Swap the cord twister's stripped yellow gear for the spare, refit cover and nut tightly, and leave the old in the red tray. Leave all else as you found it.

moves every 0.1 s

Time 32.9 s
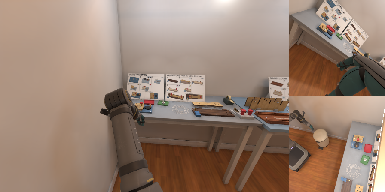C523 R486585351500600500547500588081t513490603i518589604m503590605e506581267 E527523

R501499500
R501497500e500498500
R501492500e500492500
R502483500e500483500
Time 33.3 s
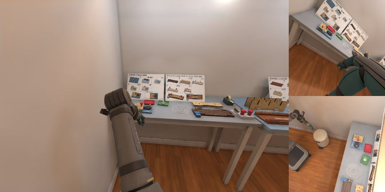C523 R486585351500600500547500588081t513490603i518589604m503590605e506581267 E527523

R502474500e503477504
R502466500e509475512
R501467500e507474510
R501469500e505474508
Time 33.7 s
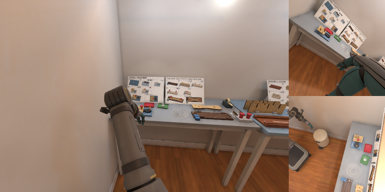C523 R486583351500600500547500588081t513490603i518589604m503590605e508582270 E527523

R501473500e500473501
R501473500e499473500
R501472500e500473500
R501472500e499472499
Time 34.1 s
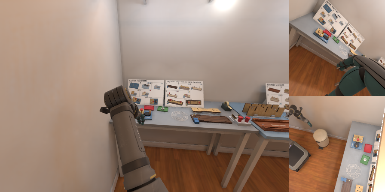C523 R486583351500600500547500588081t513490603i518589604m503590605e508582270 E527523

R501476500e494471492
R501484500e491476489
hold
hold
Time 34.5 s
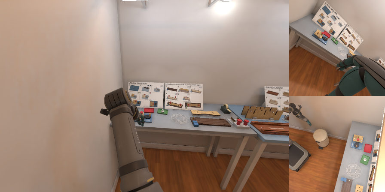C523 R486585351500600500547500588081t513490603i518589604m503590605e506581268 E527523

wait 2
R502499500
E492510
E474535
E451567
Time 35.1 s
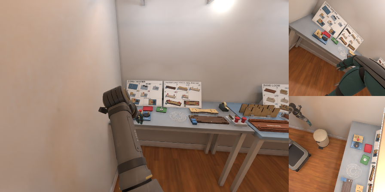C525 R483584351500600500545500589081t513490603i518589604m503590605e505580268 E526525

E433592
E430596
E443577
hold
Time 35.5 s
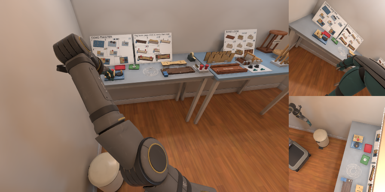C545 R451576346500600500520500598081t513490603i518589604m503590605e494572272 E511545

hold
hold
hold
hold
hold
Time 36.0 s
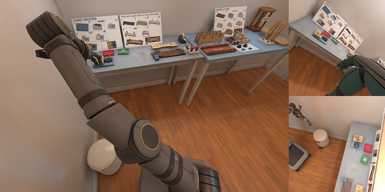C550 R444574344500600500514500599081t513490603i518589604m503590605e491570272 E507550

hold
B502500501
B506500503
B513500507
B521501512
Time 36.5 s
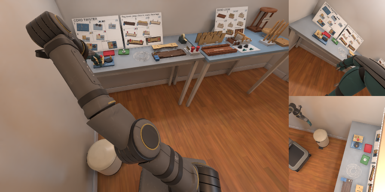C550 R444574344500600500514500599081t513490603i518589604m503590605e491570273 E507550

B529501516
B536501520
B543501524
B549502528
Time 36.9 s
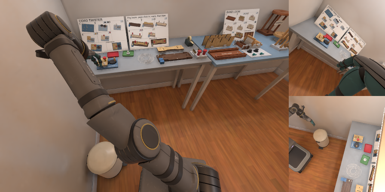C550 R444574345500600500514500599081t513490603i518589604m503590605e491570273 E507550

B555503530
B560503533
B565503536
B569503539
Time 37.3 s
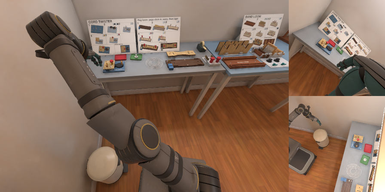C550 R444574344500600500514500599081t513490603i518589604m503590605e491570273 E507550

B572504541
B575504542
B578504543
B579504544
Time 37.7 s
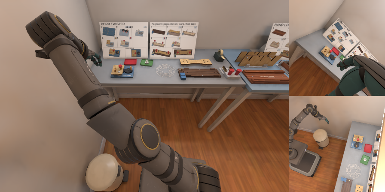C550 R444574344500600500514500599081t513490603i518589604m503590605e491570273 E507550

B580504545
B580504545
B579504544
B577505543
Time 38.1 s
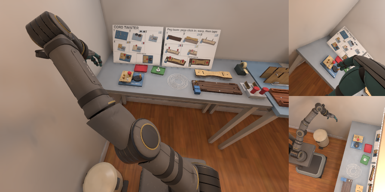C550 R444574344500600500514500599081t513490603i518589604m503590605e491570272 E507550

B575505542
B572504540
B568503538
B564503536
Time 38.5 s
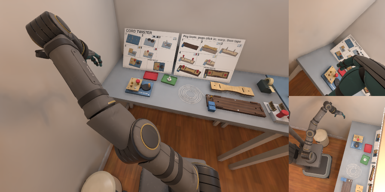C550 R444574344500600500514500599081t513490603i518589604m503590605e491570272 E507550

B559503533
B554502530
B548501526
B542501523
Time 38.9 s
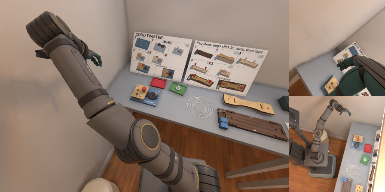C550 R444574344500600500514500599081t513490603i518589604m503590605e491570272 E507550

B535501519
B527501516
B520501511
B512501507
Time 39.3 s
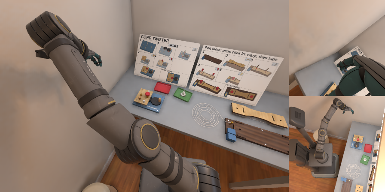C550 R444574344500600500514500599081t513490603i518589604m503590605e491570272 E507550

hold
hold
hold
hold
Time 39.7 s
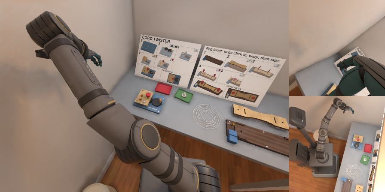C550 R444574344500600500514500599081t513490603i518589604m503590605e491570273 E507550

hold
hold
hold
Ri501500500m501500500
Ri502500500
Rm502500500
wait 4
R507505503500503500500t500503501i500494501m500497500
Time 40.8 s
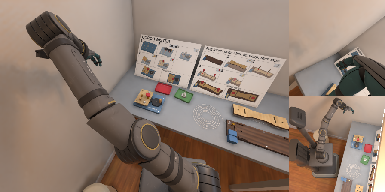C550 R444574344500600500514500599081t513490603i520589604m505590605e491570272 E507550

R513511506500507500500t500508501i500488501m500491500
R523519510500512500500t500511501i500486501m500488500
R529525513500516500500t500512500i500488500m500488500
R536531516500519500500t500511500i500489500m500488500
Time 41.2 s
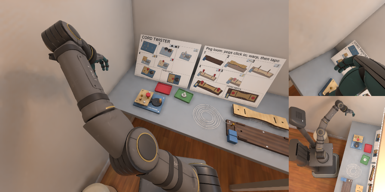C550 R451580347500600500527500596061t513502605i520573606m505577605e489570267 E507550

R540535518500522500500t500511500i500496500m500488500
R542537519500523500500t500506500i500496500m500495500
R543538519500523500500t500505500i500497500m500495500
R543538519500523500500t500504500
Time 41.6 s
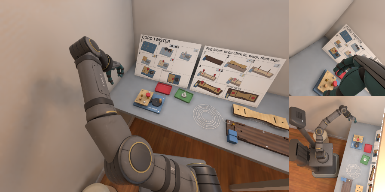C550 R465592353500600500551500586046t513510605i520568606m505568605e487572263 E507550

R543538519500523500500t501519497i500491499m500490498
R542538519500524500500t500502500i500498500m500498500
R542538520500524500500i500501500m500501500
R543538519500524500500
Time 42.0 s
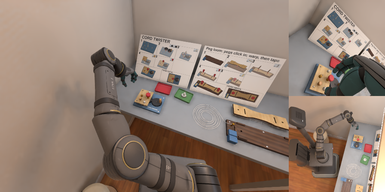C550 R478605359499600500572501570038t513515604i520565605m505565605e484577265 E507550

R543538519500523499500
R543538519500523499500t500498500
R542539519500523500500
R539538518500522500500
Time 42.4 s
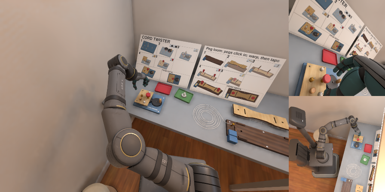C550 R492618365500600500588500548042t513512604i520566605m505567605e482583272 E507550

R535536516500520500500
R527531512500517500500
R519525508501513500500
R511516504501508500500
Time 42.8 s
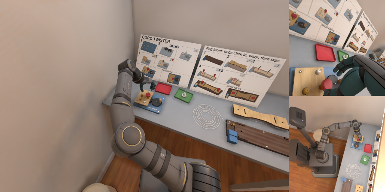C550 R500628369500600500595500531042t513512604i520566605m505567605e483588280 E507550

R505508502
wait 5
R501499500
hold
hold
R503501497
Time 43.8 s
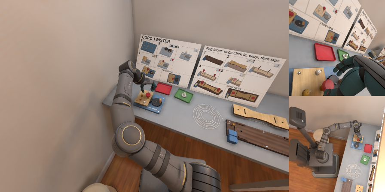C550 R501629369500600501596500529042t513512604i520566605m505567605e483589280 E507550

R505504494499501500500
R505510494
R504515496
R502518498
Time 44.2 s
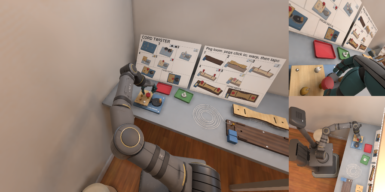C550 R502633367500600500596500528042t513512604i520566605m505567605e482590279 E507550

R502517499
hold
R501506500
hold
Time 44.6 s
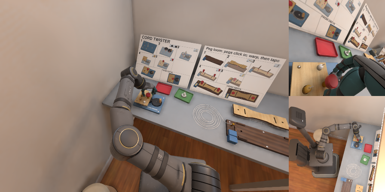C550 R502636367500600500596500528042t513512604i520566605m505567605e481591279 E507550

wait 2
Rt500503500i500497500m500497500
Rt500505500m500498500
Rt502522496i499490499m500490498
Rt500502500i500499500m500499500
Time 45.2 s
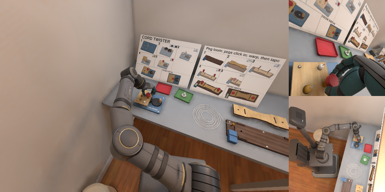C550 R502636367500600500596500528028t513520604i519561605m505561604e481592279 E507550

R500499500t501517496i500490498m500491498
R496499499t499495500i501502500m500502501e501496499
R489499498t499495501e502493499
R485499505t499493501i500504501e505495507
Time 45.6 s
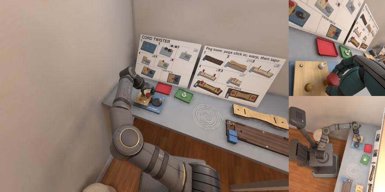C550 R500636367500600500596500528033t512518604i520563605m505564605e481591278 E507550

R487500514t500496501m500501501
R503500520t500499500
R521501518t500501500i500498500m500493499
R526500503m500493499
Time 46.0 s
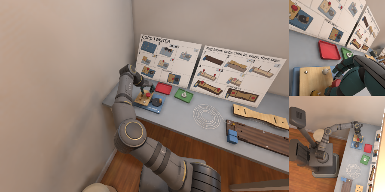C550 R502636372500600500596500528035t512516605i520563606m505563606e484591283 E507550

R520499487t500501500m500497499
R513499475m500499500
R511499472m500501500
R498500474t493505499m500501500
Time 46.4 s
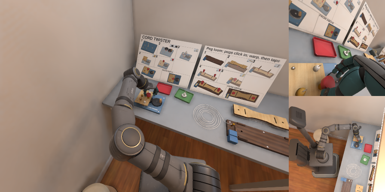C550 R506636365500600500596500528040t516510605i520563606m505562605e482588278 E507550

R482499481t493509499
R474500497t497507499
R480500513t500501500
R487500524
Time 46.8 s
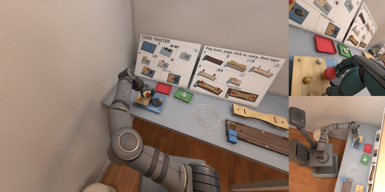C550 R500636365500600500596500528035t511518604i520569606m505562605e480589275 E507550

R490500529i501493499
R505500526t501499500i500491499
R521501519i500494499m501493499
R526500503i500499500m501492499
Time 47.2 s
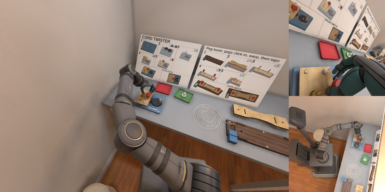C550 R502636372500600499596500528032t512517604i520560605m505563605e484591283 E507550

R520499487i500501500m500497499
R513499476m500499500
R511499472m500501500
R498499474t493505499i500501500
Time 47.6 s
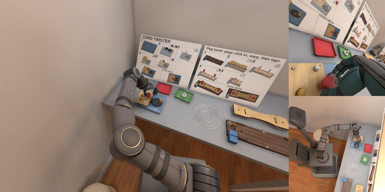C550 R506636365500600500596500528039t516510605i520562605m505561605e482588278 E507550

R482499481t493509499
R474500498
R480500513t500502500
R487500524t501500500
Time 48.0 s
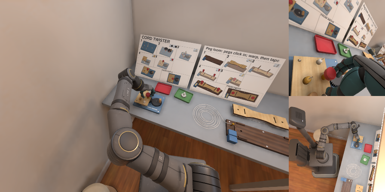C550 R500636365500600500596500528035t511518604i520569606m506562605e480589276 E507550

R490501529i500493500
R504501526i500491500
R521501519m500493499
R526500503i500499500m500492499
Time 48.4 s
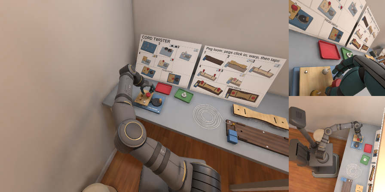C550 R502636372500600499596500528032t512517604i520560606m505563605e484591283 E507550

R520499487i500501500m500498500
R513499476
R511499472t497501500m500501500
R498499474t493504500
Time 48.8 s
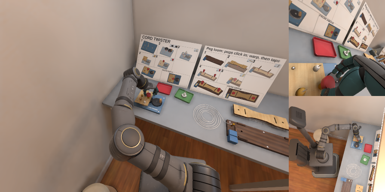C550 R506636365500600500596500528039t516510605i520562606m505562605e482588278 E507550

R482499481t493509500
R474500497t497506500
R480500513t500502500
R487500525t501499500
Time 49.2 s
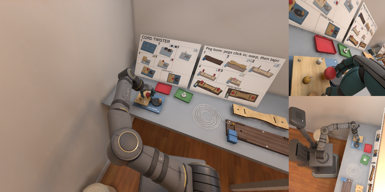C550 R500636365500600500596500528035t511518605i519569606m505562605e480589275 E507550

R490500529
R505500526t501499500i501491499
R521501519i500493499m501493499
R526500503i500499500m500492499
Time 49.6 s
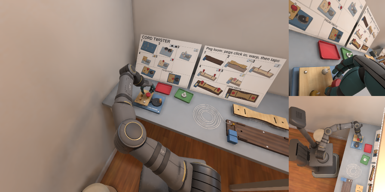C550 R502636372500600499596500528032t512517605i520560605m505563605e484591283 E507550

R520499487m500498500
R513499476i500502500
R511500472m500501500
R498500474t493505499
